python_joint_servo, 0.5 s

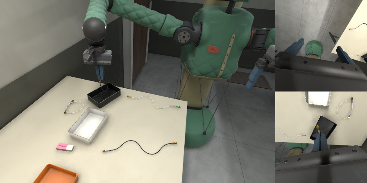R joints -3 108 5 108 107 -86 8, 612 -637 957, 1 0 -100, 17 -98 0, 2. L joints 113 24 -91 94 -68 97 -108, 736 -37 1085, 0 0 -100, 0 -100 0, 110. Torso joints 473. Camera 1179 -382 1354, -77 -11 -62, -17 98 4
right.servo_j([-0.058, 1.889, 0.096, 1.877, 1.873, -1.497, 0.147])
right.gripper.move(0.002)
left.servo_j([1.979, 0.415, -1.583, 1.644, -1.190, 1.689, -1.891])
left.gripper.move(0.110)
torso.move(0.473)

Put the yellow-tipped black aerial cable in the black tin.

right.servo_j([0.168, 1.840, -0.168, 1.982, 1.815, -1.469, 0.263])
right.gripper.move(0.000)
left.servo_j([1.978, 0.414, -1.583, 1.641, -1.191, 1.690, -1.892])
